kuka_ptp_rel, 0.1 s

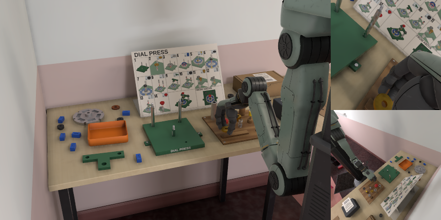R joints 20 -8 135 8 -90 -10, 482 -93 829, 0 0 -100, 99 -13 0, 31, tips 20 30 149, 31 80 150, 8 80 149, -13 48 73. Torso joints 578. Base. Camera -472 768 1588, 76 -46 -47, -52 -85 -1

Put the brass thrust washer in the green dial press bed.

PTP_REL {A1 -3.48, A2 1.38, A3 0.49, A4 -2.13, A5 -1.63, A6 2.78}
GRIP(16.1)
